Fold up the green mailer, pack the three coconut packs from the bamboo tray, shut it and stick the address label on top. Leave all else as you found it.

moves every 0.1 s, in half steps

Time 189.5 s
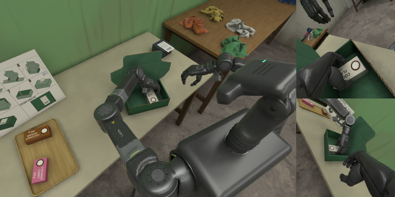C553 R579678413490599502404490526028t515525624i521568625m504569625r488569621l472572609e680635380 L530710413501600500406501466053t515490624i521422626m504422625r487423622l473410609e481653335

L499474496t500501500i500498500r500498500l500499499
L501454492t500501500i500498500m500498500r500497500l500498499
L504434488t500502500i500498500m500497500r500497500l500496499
L498420484500498500500t500505500i500493500m500493500r500493500l499493497e475460494
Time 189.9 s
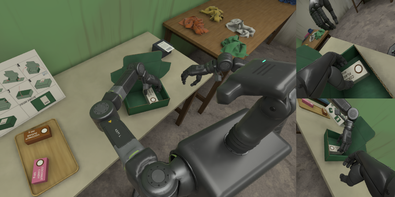C553 R579678413490599502404490526028t515525624i521568625m504569625r488569621l472572609e680635380 L530699411500600500406501466058t515492624i521420626m504419626r487419622l473408608e478650335

L491420478500496500500i500492500m500492500r500491500l499493497e467456489
L472430472500490500500t500502500r500494500l500497499
L451448464500484500500l500500501
L425468459500478500500l500503501
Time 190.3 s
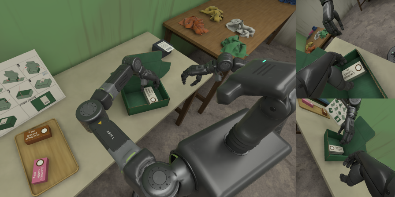C553 R579678413490599502404490526028t515525624i521568625m504569625r488569621l472572609e680635380 L523686405500600501410500457068t515495624i521412626m504412625r487412622l472405607e468642329

L410484454500474498500l500503501
L404492453500472498500l500504502e439492424
L402494453498470500500l501504502
L402492453498470500500l500503501
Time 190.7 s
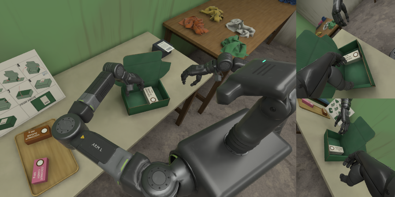C553 R579678413490599502404490526028t515525624i521568625m504569625r488569621l472572609e680635380 L502684396501600500421501439068t515495624i521412626m504412625r487412622l473409609e455640313

L402494453500472500500
L400492453500472500500
L404492453500472500500e469486423
L404492453500470500500e473482423
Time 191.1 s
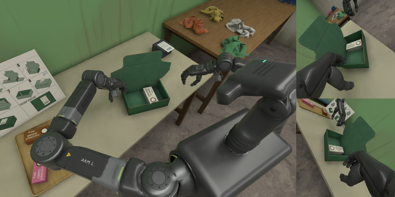C553 R579678413490599502404490526028t515525624i521568625m504569625r488569621l472572609e680635380 L480683386501600501436501423068t515495624i521412626m504412625r487412622l472410609e446639295

L404492453500470500500
L402494451498472500500
L402492453498472500500
L402494453500470502500
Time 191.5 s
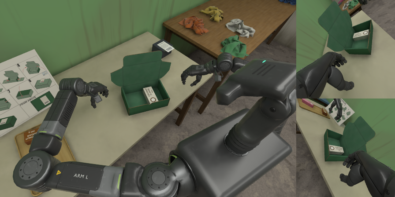C553 R579678413490599502404490526028t515525624i521568625m504569625r488569621l472572609e680635380 L459682376501600501454501411068t515495624i521412626m504412625r487412622l472410609e443637280

L402496453500468502500
L406502454500468500500
L408506456500466500500e499488449
L408508456500464502500
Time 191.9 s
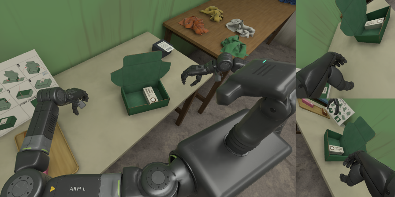C553 R579678412490599502404490526028t515525624i521568625m504569625r488569621l472572609e680635380 L438683366500600501478501402068t515495624i521412626m504412625r487412622l472410609e442635268

L408510456500464502500
L408512454500464500500
L408510454500462500500
L409510456500462500500
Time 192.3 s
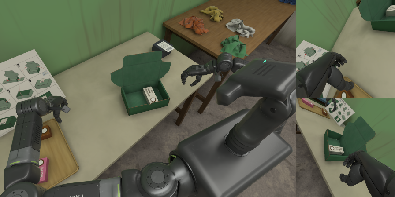C553 R579678412490599502404490526028t515525624i521568625m504569625r488569621l472572609e680635380 L418685356500600501506501400068t515495624i521412626m504412625r487412622l472410609e443634260

L408510456500462500500
L409510456500464502500
L408512454500464502500
L408510456500464500500e500494498
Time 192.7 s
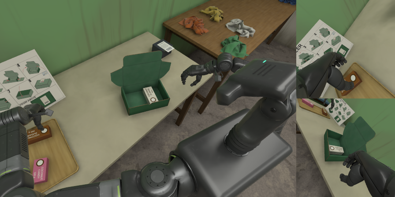C553 R579678412490599502404490526028t515525624i521568625m504569625r488569621l472572609e680635380 L398688347500600501533501406068t515495624i521412626m504412625r487412622l472410609e443635256

L413510459500466500500
L449504476500478502500
L485502492
hold
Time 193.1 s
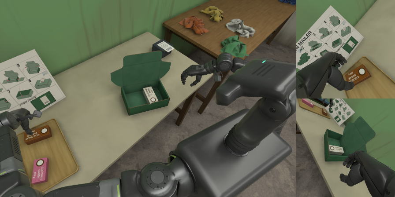C553 R579678412490599502404490526028t515525624i521568625m504569625r488569621l472572609e680635380 L388690342500600501545501411068t515495624i521412626m504412625r487412622l472410609e443634257

L504496501
L504502501
L506526501
L508554501
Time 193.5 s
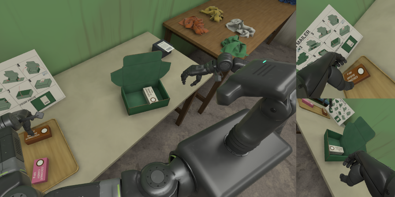C553 R579678412490599502404490526028t515525624i521568625m504569625r488569621l472572609e680635380 L389694343500600500545501411068t515495624i521412626m504412625r487412622l472410609e443635257

L508564501498500500500
L506560501
L504548501
L502538500
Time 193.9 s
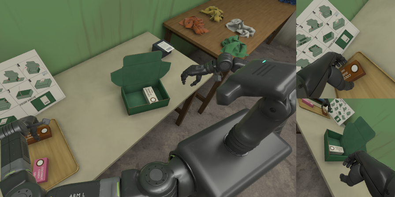C553 R579678412490599502404490526028t515525624i521568625m504569625r488569621l472572609e680635380 L390706343500600500545500411068t515495624i521412626m504412625r487412622l472410609e443639259

L500530500
L500524500
L502512500
hold
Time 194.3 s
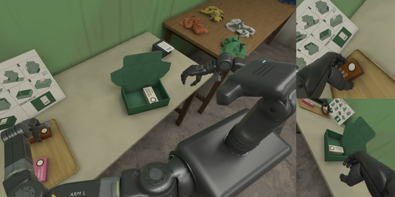C553 R579678412490599502404490526028t515525624i521568625m504569625r488569621l472572609e680635380 L390711343500600500545500411068t515495624i521412626m504412625r487412622l472410609e443641260

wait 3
Lt500498500i500501500m500503500r500502499l500504500
Lt500495500i500503500m500505500r500504499l500507500
Lm500505500r500505500l500506500
Lt500496500i500504500m500505500r500505500l500506500
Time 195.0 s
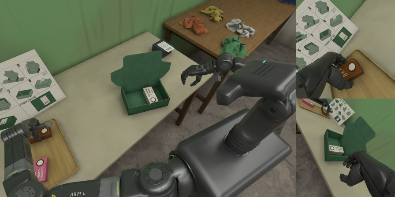C553 R579678412490599502404490526028t515525624i521568625m504569625r488569621l472572609e680635380 L390711343500600500545500411060t515491624i521415626m504417626r487417622l472417609e443641260

Lt500496500i500504500m500505500r500505500l500506500
Lt500496500i500504500m500505500r500505500l500506500
Lt500496500i500504500m500501500r500505500l500506500
Lt500501500i500505500r500501500l500506500
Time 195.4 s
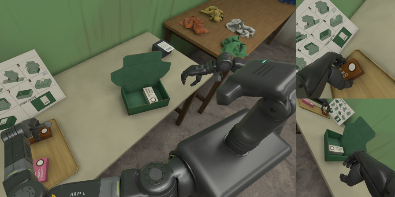C553 R579678412490599502404490526028t515525624i521568625m504569625r488569621l472572609e680635380 L390711343500600500545500411054t515488625i521420626m504420626r487422622l472425609e443641260

Li500505500r500499500l500506500
Lt500498500i500501500m500501500r501500500l500498500
Lt500491499i500502499m500503499r500501500l500495500
Lt501485499i500504499m500504499
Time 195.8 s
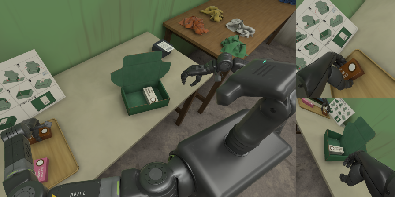C553 R579678412490599502404490526028t515525624i521568625m504569625r488569621l472572609e680635380 L390711343500600500545500411052t515488624i521421625m504421625r488421622l472424609e443641260

Lt501485498i500506499r500502500l500499500
Li500508499m500505499
Ll500502500
hold
Lr500502500
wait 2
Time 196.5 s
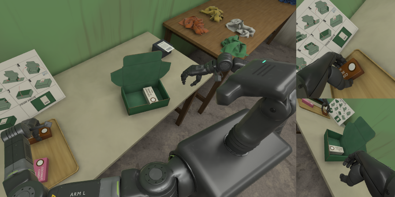C553 R579678412490599502404490526028t515525624i521568625m504569625r488569621l472572609e680635380 L390711343500600500545500411051t516487624i521422625m504422625r488422622l472425609e443641260

L502472500
L502442500
L502418500t499486498
L506410501
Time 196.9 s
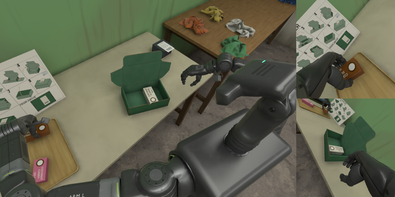C553 R579678412490599502404490526028t515525624i521568625m504569625r488569621l472572609e680635380 L390701343500600500545500411050t516487624i521422625m504422625r488422622l472425609e443638258

L517414507500506500500
L532426515500514500500
L555448526500522500500e499480496
L576468536500528500500
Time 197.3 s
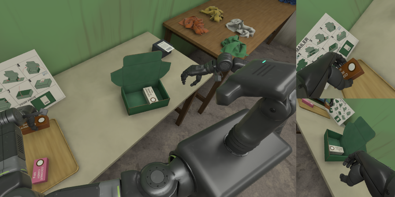C553 R579678412490599502404490526028t515525624i521568625m504569625r488569621l472572609e680635380 L397686346500600500536500407050t515487624i521422625m504422625r487422622l472425609e443633256

L587482541500534500500
L591488542500536500500
L594490544500536500500
L592490544500536500500
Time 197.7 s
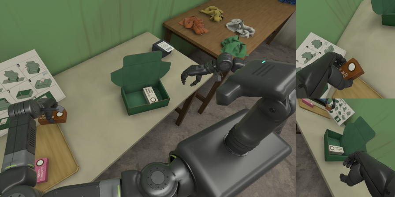C553 R579678412490599502404490526028t515525624i521568625m504569625r488569621l472572609e680635380 L415684355499600500512500401050t515487624i521422625m504422625r487422622l472425609e443633258

L592488544500538498500
L593490542500536498500
L593490542500536500500e497500536
L593490542500536500500
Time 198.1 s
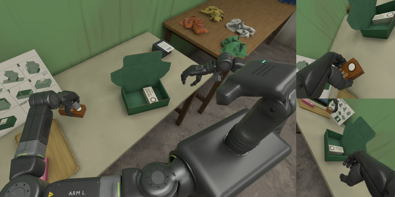C553 R579678412490599502404490526028t515525624i521568625m504569625r488569621l472572609e680635380 L435682364499600500484500401050t515487624i521422625m504422625r487422622l472425609e442634265

L592490544500536500500
L591494544500536500500
L591498542500536498500
L593502542500536498500
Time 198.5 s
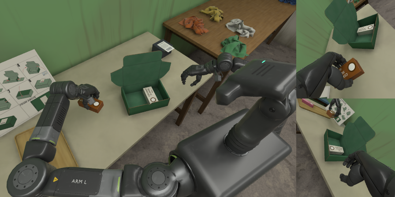C553 R579678413490599502404490526028t515525624i521568625m504569625r488569621l472572609e680635380 L455682374499600500458500409050t515487624i521422625m504422625r487422622l472425609e442636276

L593504542500536500500e509508564
L593504542502536500500e512506569
L591504542502536500500e518508571
L593506542500536498500e523512576
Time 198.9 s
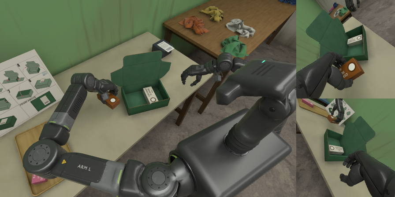C553 R579678413490599502404490526028t515525624i521568625m504569625r488569621l472572609e680635380 L475683384499600500435500424050t515487624i521422625m504422625r487422622l472425609e445638291

L591506542500536498500e528512581
L591506540500536500500e533510580
L591504542502536500500r501503499e539508581
L591504540502536500500
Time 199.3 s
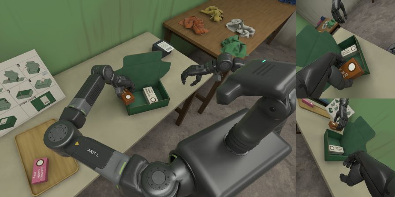C553 R579678413490599502404490526028t515525624i521568625m504569625r488569621l472572609e680635380 L495685393500600500417500445050t515487624i521422625m504422625r488422622l472425609e452641308

L591504540502536500500
L585504537500534500500
L551502522500520500500
L515498506
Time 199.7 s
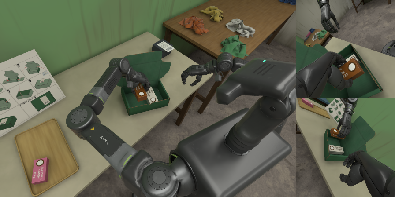C553 R579678413490599502404490526028t515525624i521568625m504569625r488569621l472572609e680635380 L512687401500600500406500465050t515487624i521422625m504422625r488422621l472425609e462643323

hold
hold
hold
hold
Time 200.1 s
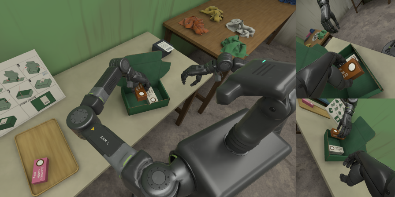C553 R579678413490599502404490526028t515525624i521568625m504569625r488569621l472572609e680635380 L512687401500600500406500465050t515487624i521422625m504422625r488422621l472425609e462643323

L497516508
L492534515
L492546511e514518512
L495550505e511518506
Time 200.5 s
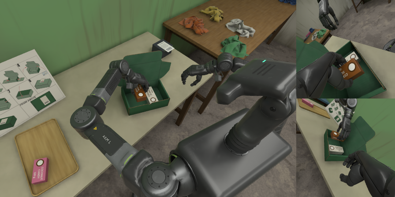C553 R579678413490599502404490526028t515525624i521568625m504569625r488569621l472572609e680635380 L511694404500600500406500465050t515487624i521422625m504422625r488422621l472425609e465646324

L498552502e512524504
L498552500e512526504
L498552500e512526504
L498544502e512522504
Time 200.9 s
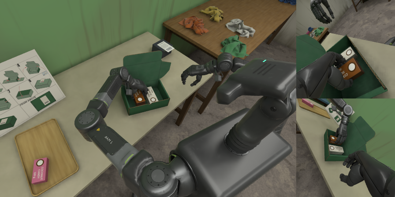C553 R579678413490599502404490526028t515525624i521568625m504569625r488569621l472572609e680635380 L510706404500600500406500465050t515487624i521422625m504422625r488422621l472425609e467651325

L500534500e510518503
L500520498e506510503
L499508496
hold
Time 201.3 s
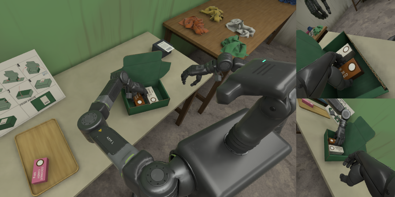C553 R579678413490599502404490526028t515525624i521568625m504569625r488569621l472572609e680635380 L510711405500600500406500465050t515487624i521422625m504422625r488422621l472425609e468653325

L498498498
hold
Lt499490499i499505499m500503499r500502500
L498496498t500497500i500502500m500501500r500501500
L498490498t500501500i500499500m500499500r500499500l500499500
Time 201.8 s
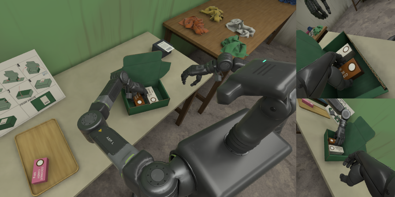C553 R579678413490599502404490526028t515525624i521568625m504569625r488569621l472572609e680635380 L510711405500600500406500465052t515488624i521421625m504421625r488422621l472425609e468653325

L500482498t500501500i500499500m500499500r500499500l500498500
L501474496t500501500i500498500m500498500r500498500l500497500
L501456492t500502500i500497500m500497500r500497500l500497500
L502440488t500505500i500495500m500494500r500493500l500493500
